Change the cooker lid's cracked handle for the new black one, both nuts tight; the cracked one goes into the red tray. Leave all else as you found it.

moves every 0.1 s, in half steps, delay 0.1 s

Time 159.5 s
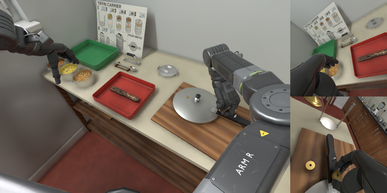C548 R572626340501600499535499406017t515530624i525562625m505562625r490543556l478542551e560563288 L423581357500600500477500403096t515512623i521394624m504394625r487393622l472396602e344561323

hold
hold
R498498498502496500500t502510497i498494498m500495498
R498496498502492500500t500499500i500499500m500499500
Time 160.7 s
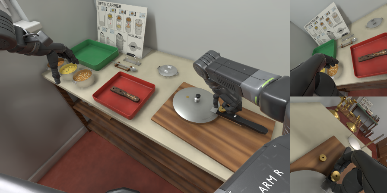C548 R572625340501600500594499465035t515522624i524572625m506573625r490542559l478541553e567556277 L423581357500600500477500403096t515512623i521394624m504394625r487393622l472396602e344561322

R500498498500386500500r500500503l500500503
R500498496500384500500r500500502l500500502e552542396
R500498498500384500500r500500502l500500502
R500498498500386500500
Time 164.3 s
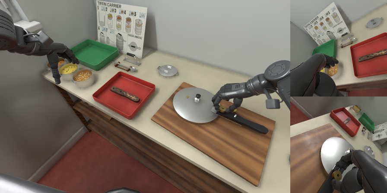C548 R573626339501600499415502553018t515530624i523563625m506564625r490540564l479540558e579575257 L423581357500600500477500403096t515512623i521394624m504394625r487393622l472396602e344561322

R498496498502602502500t502518494i499491497m500490496r500500497
R498496498504594502500r500500497l500500498
R498496498504588500500i498491497r500500497l500500498
R498496498502586498500l500500498
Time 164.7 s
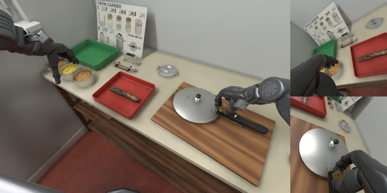C548 R573627339500600500468501595017t515531624i524562625m506564625r491540561l479540555e583574241 L423581357500600500477500403096t515512623i521394624m504394625r487393622l472396602e344561322

R498496498502586500500r500501497l500501498
R498496500502586500500e501486506
R498496500500588500500e496492524
R498496500500600500500r499501499l500501498
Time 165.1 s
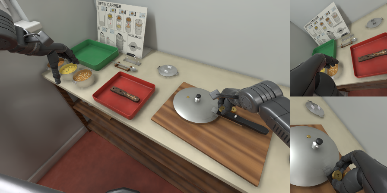C548 R572627339501600500527500596017t515531624i524562625m506564625r491541558l479541553e583573238 L423581357500600500477500403096t515512623i521394624m504394625r487393622l472396602e344561323

R498496500500610500500
R498496498502614500500
R498496498502616498500r500501499e476484599
R498496498500616498500e466472604
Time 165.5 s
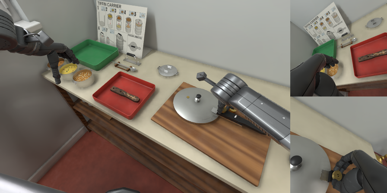C548 R572627339500600500585500552017t515530624i524562625m506564625r490542557l478541551e581572250 L424581357500600500477500403096t515512623i521394624m504394625r487393622l472396602e344561323

R498496500500614500500
R498496498500616500500e456490599
R496498498498616500500e449482594
R496496498498614500500e442462586
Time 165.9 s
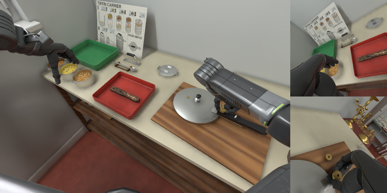C548 R573627339501600501597499475017t515531624i524562625m506564625r490542556l478541551e574568269 L423581357500600500477500403096t515512623i521394624m504394625r487393622l472396602e344561323

R496496498500614500500e441464576
R498496498502616500500e446482566
R498496500502602500500
R498496500500562500500
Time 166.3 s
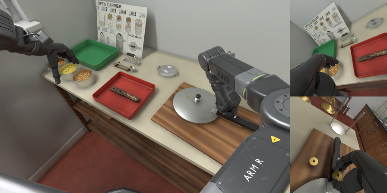C548 R572627339501600500550499413017t515531624i524562625m506564625r490542556l478541551e563563284 L423581357500600500477500403096t515512623i521394624m504394625r487393622l472396602e344561323

hold
hold
hold
hold
R498496498500496500500t502511497i499494498m500493497r500501500
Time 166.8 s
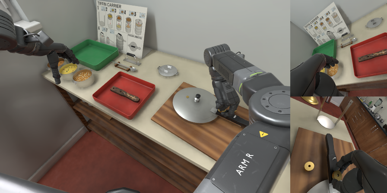C548 R572627339501600500534499406017t515531624i524562625m506564625r490542556l478541551e561564288 L423581357500600500477500403096t515512623i521394624m504394625r487393622l472396602e344561322

R498496498500492500500t500503499i500499499m500498499r500501500e498490498
R498494498502490500500t500499500i500501500m500501500r500499500
R500494498502484500500t500499500i500501500m500501500r500499500
R500492498500450500500t500498500i500501500m500502500
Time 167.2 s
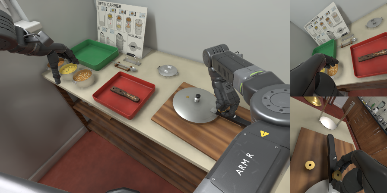C548 R572626339501600500539500408021t515529624i524564625m506565626r490542556l478541551e561563287 L423581357500600500478500403096t515512623i521394624m504394625r487393622l472396602e344561323

R500492498498412500500t500498500i500502500m500502500
R498490498500390500500t500494500i500506500m500507500r500499502l500499501e533468446
R498492498500384500500t500494500i500506500m500505500r500498503l501497503e537470432
R500494498500384500500i500505500r500499506l500498505e541484428
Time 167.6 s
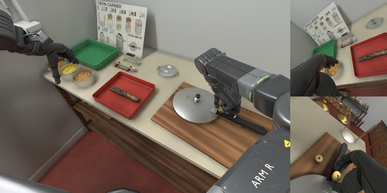C548 R572625339501600500585500447029t515525624i524568625m506570626r490541557l478541551e565559280 L423581357500600500477500403096t515512623i521394624m504394625r487393622l472396602e344561323

R500498496498386500500
R498496498500386500500r500500503l500500502e551526406
R498498498500384500500r500500502l501500502
R500498498500386500500r500500502
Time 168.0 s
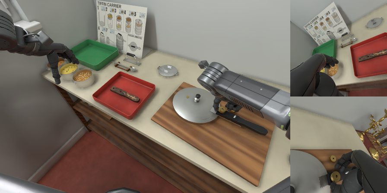C548 R572625339500600500597500525035t515522624i524572625m506572626r490540562l478539556e575558263 L423581357500600500477500403096t515512623i521394624m504394625r487393622l472396602e344561323

R500496498500386500500r500500502e530534402
R500496498502392500500r500500502l500500502
R500496498502400500500r500500502
R502498498500408502500
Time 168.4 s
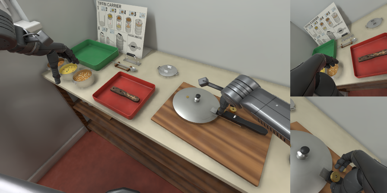C548 R572625339501600500551500586035t515522624i524572625m506572626r490540565l479539558e581566244 L423581357500600500477500403096t515512623i521394624m504394625r487393622l472396602e344561323

R502498500500414502500l500500501
R502498500500418502500
R502496498500422500500
R500496498500420500500e500514518 Le500502500
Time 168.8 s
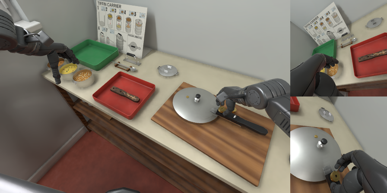C548 R572625339501600499494501600035t515522624i524572625m506572626r490540566l479539559e582570238 L424581357500600500477500403096t515512623i521394624m504394625r487393622l472396602e344561323

R498496500500416500500
R498498500500406500500e495528553 Le500502502
R500496500500396500500
R498502496498390500500
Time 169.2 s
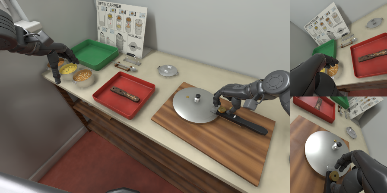C548 R572625339501600500437501578035t515522624i524572625m506572626r490540566l479539559e582573244 L423581357500600500478500403096t515512623i521394624m504394625r487393622l472396602e344561323

R498502500500386500500
R498504500498384500500
R498506498498386500500e444498624
R496502498498420500500
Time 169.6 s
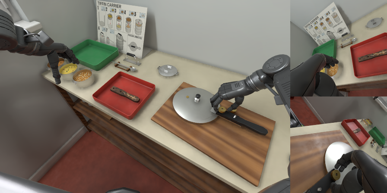C548 R573626339500600500400500510035t515522624i524572625m506572626r490540566l479539559e577576264 L424581357500600500477500403096t515512623i521394624m504394625r487393622l472396602e344561323

R496496498500464498500
hold
hold
R502498498498500498500
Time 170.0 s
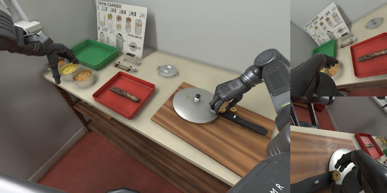C548 R572626339500600501401500484035t515522624i524572625m506572626r490540566l479539559e572575275 L423581357500600500477500403096t515512623i521394624m504394625r487393622l472396602e344561322

hold
hold
R498498496500504500500t500503500i500496500m500495499
R498496496500508500500t500504500
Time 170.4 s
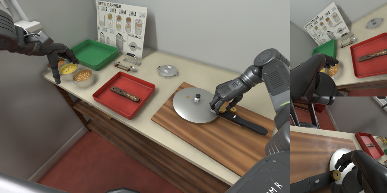C548 R572626339501600500401501484035t515522624i524572625m506572626r490540566l479539559e571575276 L423581357500600500477500403096t515512623i521394624m504394625r487393622l472396602e344561322

R498496496502510500500i500496500m500495500
R498496496502510500500t500503500i500496500m500496500
R498498496500510500500t500503500i500496500m500496500
R500498498500510500500i500496500m500495500
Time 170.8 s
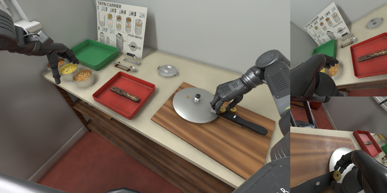C548 R572626339501600500400501491025t515526624i524566625m506565625r490540566l479539559e573575273 L423581357500600500477500403096t515512623i521394624m504394625r487393622l472396602e344561322

R500498498500510500500t500503500i500495500m501500500
R500498498500516500500t500503500i499500500
R500498498500550500500t500501501i500501500e523496449
R500498498502588500500t501506499i499496499m499494499r500500499l500500499
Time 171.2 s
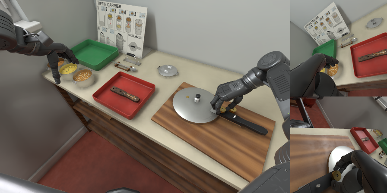C548 R572626339501600500400501502022t515528624i524564626m507565625r490540566l479539559e574576271 L423581357500600500477500403096t515512623i521394624m504394625r487393622l472396602e344561322

R500496496502608500500t501514496i499491498m499490497r500500497l501500498
R498496496502614500500t502520493i498488496m499488495l501500497e531494390
R498496498502608500500r500500497
R498494500504602500500t503520493i498488496m500488495r500500497l501500497
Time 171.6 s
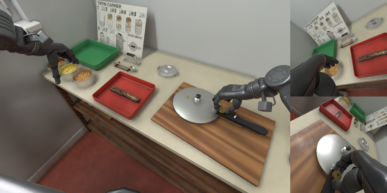C548 R572627339501600499427502568017t515530624i524562625m506563625r490540563l479539557e581575251 L424581357500600500477500403096t515512623i521394624m504394625r487393622l472396602e344561322

R498494500504594500500m500489496
R498494500504590500500r500500497l500500498
R496494500502586500500i498489497r500500497l500500498
R496494498502586502500
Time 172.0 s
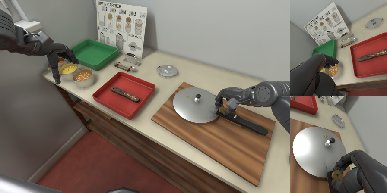C548 R572627339501600499483501599017t515530624i524562625m506563625r491540560l479539554e583574238 L423581357500600500477500403096t515512623i521394624m504394625r487393622l472396602e344561322

R498494498502584502500r499501497l500501498
R498496500500588500500
R496496500500600498500
R498496500500610500500
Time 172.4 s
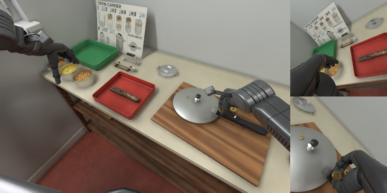C548 R572627339500600499542500591017t515530624i524562626m506563625r490541557l479540552e583574239 L424581357500600500477500403096t515512623i521394624m504394625r487393622l472396602e344561322

R498496500502614500500r500502499l500501499
R498496500500614498500e476476599
R498496500500616498500
R498494500498616500500e459480609
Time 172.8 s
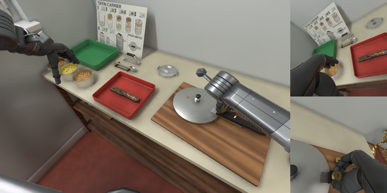C548 R572627339500600501594500534017t515530624i524562625m506562625r490542556l478541551e580571254 L424581357500600500477500403096t515512623i521394624m504394625r487393622l472396602e344561322

R498496498498616500500
R496496498498614500500e449478594
R496496496498616500500e442456584
R496496496500616500500e441462578
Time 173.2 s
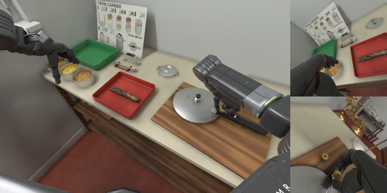C548 R572627339501600500590500456017t515530624i524562626m506563625r490543556l478541551e572568273 L423581357500600500477500403096t515512623i521394624m504394625r487393622l472396602e344561322

R498496498500616500500e444478568
R498494500500602500500
R498494500500562500500
hold
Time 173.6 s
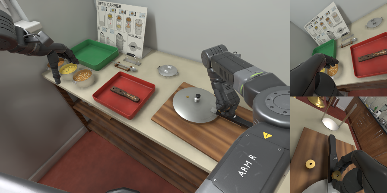C548 R572627339501600500537499407017t515530624i524562626m506563625r490543556l478541551e562563286 L423581357500600500478500403096t515512623i521394624m504394625r487393622l472396602e344561322

hold
hold
hold
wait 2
R500492498
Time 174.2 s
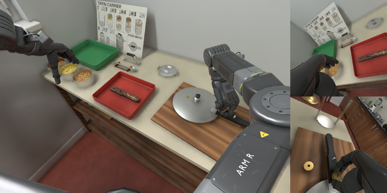C548 R572627339501600500533499406017t515530624i524562626m506563625r490543556l478541551e561564287 L423581357500600500477500403096t515512623i521394624m504394625r487393622l472396602e344561322

hold
hold
hold
R500494496500496500500t501513497i499493498m500492497l500501500
R500494496500492500500t500503499i500498499m500498499l500501500
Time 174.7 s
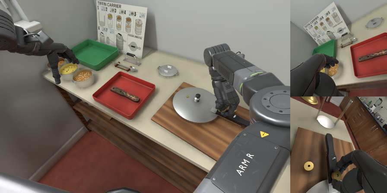C548 R572626339501600500534499406017t515530624i524562626m506563625r490543556l478541551e561564287 L423581357500600500477500403096t515512623i521394624m504394625r487393622l472396602e344561322

R498494498500490500500t500499500i500501500m500501500l500499500
R498492498500490500500t500499500i500502500m500502500l500499500
R500482498500488500500t500499500i500502500m500502500
R502476500500480500500t500498500i500502500m500503500
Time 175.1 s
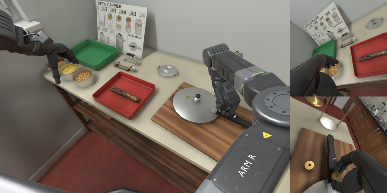C548 R572626339501600500540499408022t515527624i524564626m507564626r490543556l478541551e561564287 L423581357500600500477500403096t515512623i521394624m504394625r487393622l472396602e344561322

R506474501500456500500t500494500i500508500m500507500r500499502l501500501
R510478503500430500500t500489500i500512500m500512500r500499504l501499505e517472468
R512484503500412500500t500487500i500514500m500513500l501500504e526470455
R515488505500402500500t500491500r500499506l500499503e531474445
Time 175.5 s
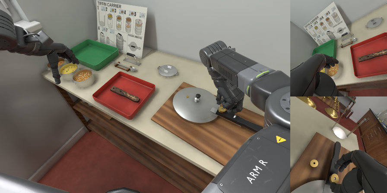C548 R574621340501600500570499429039t515520624i524574626m507574626r490542559l478540554e564560283 L423581357500600500477500403096t515512623i521394624m504394625r487393622l472396602e344561322

R515494505500396500500t500496500l500500502e538484434
R517496506500392500500r500499505
R515500505500392500500r500500502l500500502
R517500504500392500500r500500502e549536409
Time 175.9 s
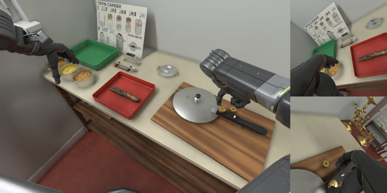C548 R577620341500600500600499493052t515513624i524580626m507580626r490540565l478540557e571556270 L423581357500600500477500403096t515512623i521394624m504394625r487393622l472396602e344561322

R517498504500392500500l500500502e545540403
R517498504500390500500e535538408
R517496506502394500500l501500501e526534417
R517498504502400500500e518532434
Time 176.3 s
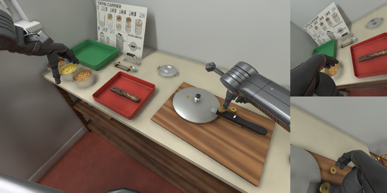C548 R580621342501600499576500564052t515513624i524580626m507580626r490541566l478540559e579563252 L423581357500600500477500403096t515512623i521394624m504394625r487393622l472396602e344561322

R515496505502408502500l501499501e512526455
R515496505500414502500e505516473
R515498505500418502500e501510492
R513498505500422500500
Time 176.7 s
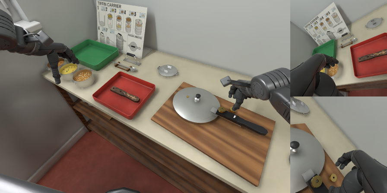C548 R583621344501600499523501597052t515513624i524580626m507580626r490540566l479539560e582568242 L424581357500600500477500403096t515512623i521394624m504394625r487393622l472396602e344561322

R513498505502422500500
R511498505502420500500e498530536 Le500500502
R513500505500412500500e494544559
R514506503500408500500e486542578
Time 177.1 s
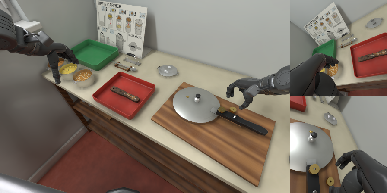C548 R586621345501600500468501595052t515513624i524580626m507580626r490540566l479539560e582571245 L423581357500600500477500403096t515512623i521394624m504394625r487393622l472396602e344561322

R513518505500408500500
R510532503500414500500
R504538502500442500500
R502534500
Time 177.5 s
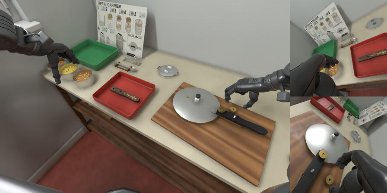C548 R589626346500600500420500560052t515513624i524580626m507580626r490540566l479539560e577577263 L424581357500600500477500403096t515512623i521394624m504394625r487393622l472396602e344560322

R502520498500494498500
hold
hold
hold
